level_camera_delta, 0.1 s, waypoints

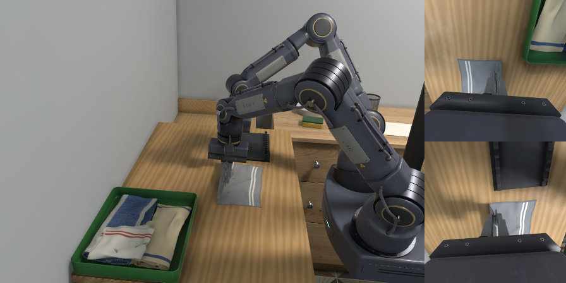R 83 629 1188, -4 100 0, 99 4 -14, 9. L 53 621 975, -4 100 1, -99 -4 14, 2. Base. Camera 706, 1 46 89, 100 -2 0

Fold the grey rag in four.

R530509496500500502497 L532512496499500495498 B500500500
